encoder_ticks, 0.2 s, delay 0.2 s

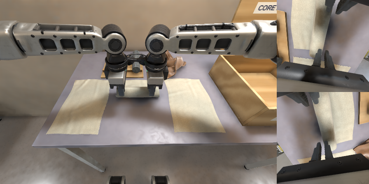R joints 94 24 -98 99 92 -83 -14, 426 -54 53, 1 0 -100, 100 -1 1, 12. L joints 94 26 -98 100 92 -83 -17, 426 66 53, 1 0 -100, -100 2 -1, 12. Torso joints 378. Base. Head 0 49. Camera 117 0 398, 66 0 -75, 0 -100 0
3114,2319,929,3174,3093,1108,1883,12,3115,2343,928,3185,3094,1108,1849,12,378,0,0,2048,2047,2602

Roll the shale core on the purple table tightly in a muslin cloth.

3109,2308,931,3132,3096,1105,1852,12,3110,2332,931,3143,3097,1105,1818,12,378,0,0,2048,2047,2602
